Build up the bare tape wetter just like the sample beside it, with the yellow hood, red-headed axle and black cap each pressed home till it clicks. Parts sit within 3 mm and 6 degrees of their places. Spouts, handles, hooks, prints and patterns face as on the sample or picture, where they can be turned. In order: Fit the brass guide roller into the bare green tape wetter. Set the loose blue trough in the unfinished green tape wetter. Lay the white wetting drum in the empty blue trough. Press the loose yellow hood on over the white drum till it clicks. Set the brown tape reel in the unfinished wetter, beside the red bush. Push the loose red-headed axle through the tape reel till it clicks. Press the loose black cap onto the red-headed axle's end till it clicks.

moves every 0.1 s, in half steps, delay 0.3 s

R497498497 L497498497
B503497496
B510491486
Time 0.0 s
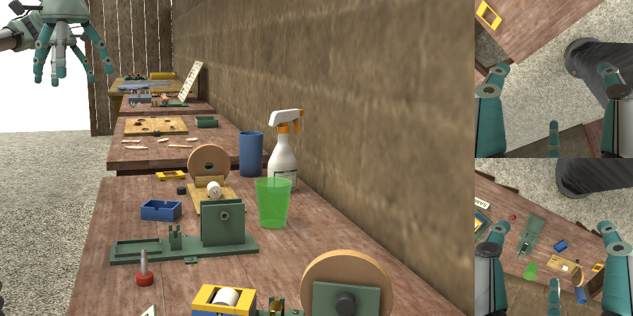C513 R420517492500600500486500599142t500418647i571541647m429541647e405474425 L384528578500600500514500401142t500582647i571459647m429459647e347494632

B520482473
B529472459
B536464449
B542458441
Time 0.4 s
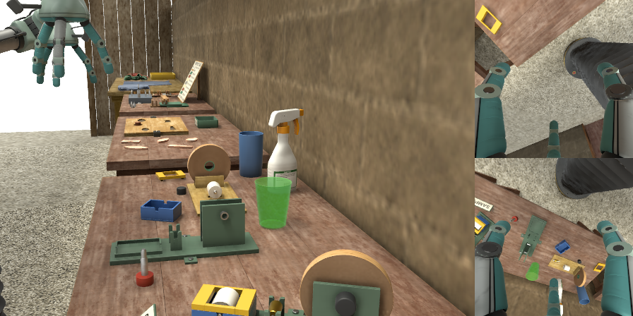C513 R422516486500600499490501599142t500418647i571541647m429541647e407474418 L390528573501600499510499401142t500582647i571459647m429459647e357494627

B545455436
B545454435
L489494504 B542457438
B539461443
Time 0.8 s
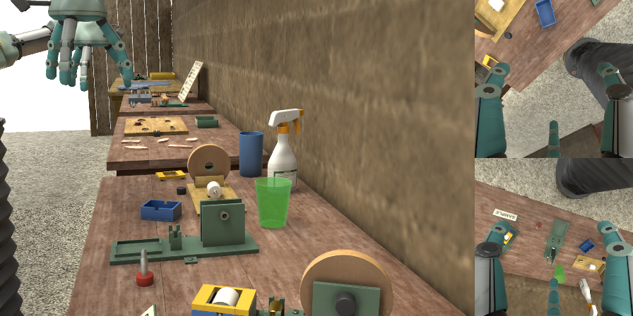C513 R440517449499600500507500600142t500418647i571541647m429541647e411475387 L423528541499600500493500400142t500582647i571459647m429459647e398494601

B533467452
B526474463
B517484476
B508493489
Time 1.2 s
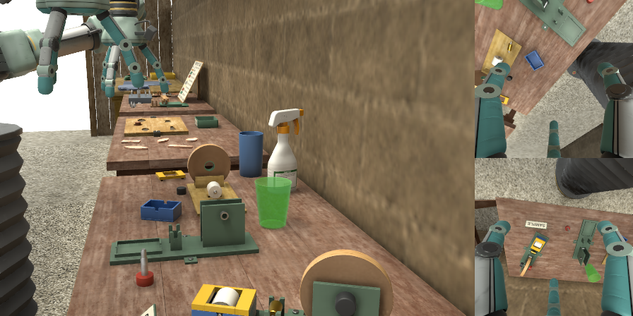C513 R448517416500600500522500598142t500418647i571541647m429541647e410474363 L445528510500600500478500402142t500582647i571459647m429459647e425494578

hold
hold
hold
hold
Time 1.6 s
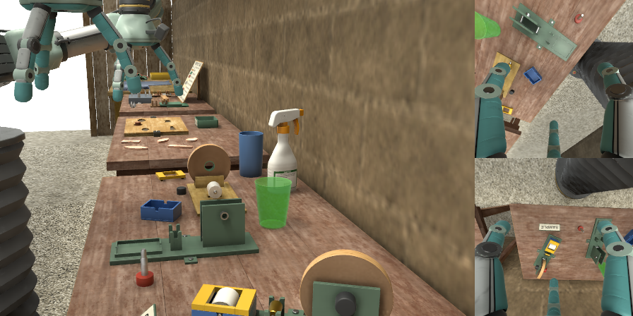C513 R449517403500600500528500596142t500418647i571541647m429541647e409474349 L452528496500600500473500404142t500582647i571459647m429459647e439494562

hold
hold
hold
hold
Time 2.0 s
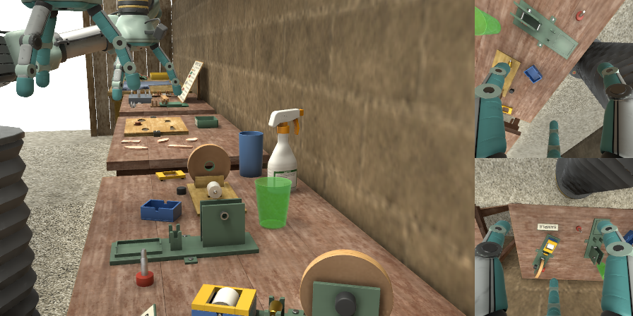C513 R449517404500600500527500596142t500418647i571541647m429541647e409474349 L452528498500600500473500404142t500582647i571459647m429459647e440494561

hold
hold
hold
hold
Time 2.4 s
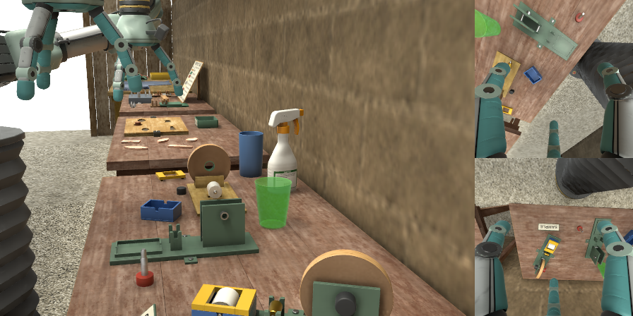C513 R449517404500600500527500596142t500418647i571541647m429541647e409474349 L452528497500600500473500404142t500582647i571459647m429459647e440494561

Lt500499499i499501499m501501499
Lt500493502i491505503m508505503
Lt500476507i484509505m516509505
Lt500476506i484509504m517509504
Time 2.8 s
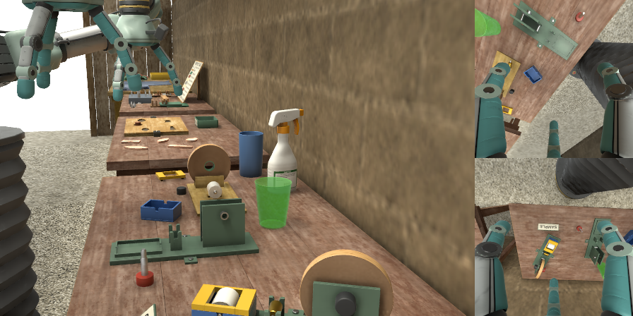C513 R449517404500600500527500596142t500418647i571541647m429541647e409474349 L452528497500600500473500404142t500582646i571459647m429459647e440494561

Lt500476505i483510504m517509504
Lt500485501i483510502m517510502
Lt500488500i483510501m516510501
Lt500492499i483510500m516510500
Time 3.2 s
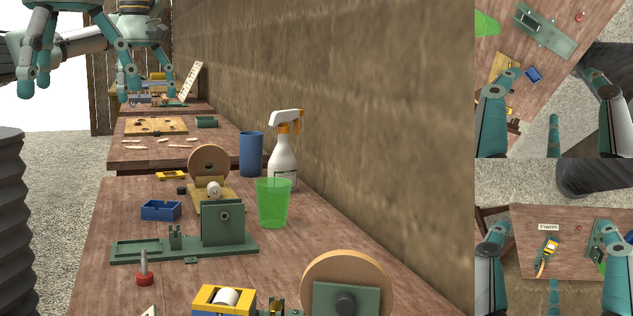C513 R449517404500600500527500596142t500418647i571541647m429541647e409474349 L452528497500600500473500404104t500556653i554469651m447469651e440494561

Lt500492498i484509498m516510498
Lt500491497i484509497m516509497
Lt500490497i488507497m513507497
Lt500490496i490506497m510506497
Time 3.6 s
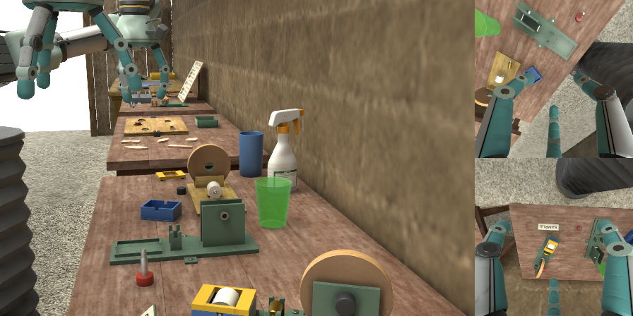C513 R449517404500600500527500596142t500418647i571541647m429541647e409474349 L452528497500600500473500404065t500543653i533481652m466481652e440494561

Lt500492496i494504497m507504497
hold
hold
hold
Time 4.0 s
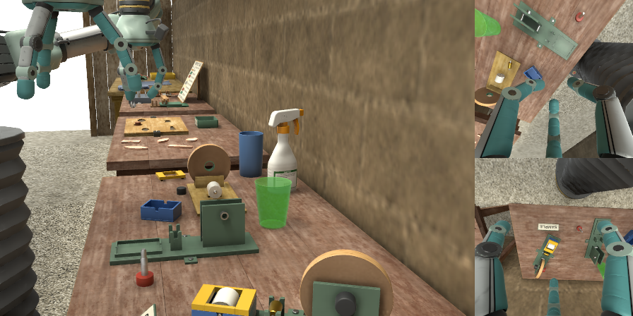C513 R449517404500600500527500596142t500418647i571541647m429541647e409474349 L452528497500600500473500404038t500532649i521488649m479488649e440494561

L495494498
L492494497
hold
hold
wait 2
